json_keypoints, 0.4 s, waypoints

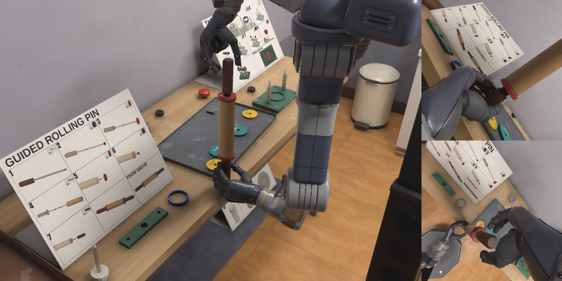R 390 101 388, -39 -14 -91, 86 29 -42, 45, tips 15 16 124, 23 77 126, 6 76 125, -10 41 63, -22 40 58. L 387 100 65, 88 -45 14, -44 -89 -11, 20, tips 15 -28 124, 22 -64 126, 5 -62 125, -12 -61 121, -27 -59 109. Base. Camera -273 969 904, 52 -64 -57, -77 -64 0
{"right": {"points": [437.3, 117.9, 496.8, 362.2, 92.1, 401.2, 418.2, 110.9, 374.2], "thumb": [14.9, 16.4, 124.5], "index": [23.4, 76.6, 125.5], "middle": [6.3, 76.3, 124.9], "ring": [-9.8, 40.7, 63.5], "little": [-21.9, 40.4, 57.8]}, "left": {"points": [280.8, 153.8, 48.7, 377.9, 82.0, 62.8, 395.3, 117.3, 67.1], "thumb": [15.4, -28.4, 124.4], "index": [21.6, -63.7, 125.8], "middle": [4.6, -62.4, 125.2], "ring": [-12.2, -60.6, 121.4], "little": [-26.9, -58.9, 108.6]}, "base": [0.0, 0.0, 0.000]}

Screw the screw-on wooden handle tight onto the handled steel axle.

{"right": {"points": [421.1, 146.9, 524.8, 387.7, 78.9, 426.2, 419.7, 130.1, 401.6], "thumb": [14.9, 16.7, 124.4], "index": [23.3, 76.5, 125.5], "middle": [6.2, 75.9, 124.8], "ring": [-9.8, 40.7, 65.5], "little": [-21.8, 39.5, 58.7]}, "left": {"points": [280.3, 155.4, 46.4, 380.9, 90.3, 60.2, 391.7, 112.2, 62.9], "thumb": [11.4, -58.5, 112.4], "index": [20.3, -45.7, 119.7], "middle": [4.1, -56.4, 122.4], "ring": [-11.8, -56.1, 119.8], "little": [-26.9, -56.9, 107.6]}, "base": [0.1, 0.0, 0.000]}
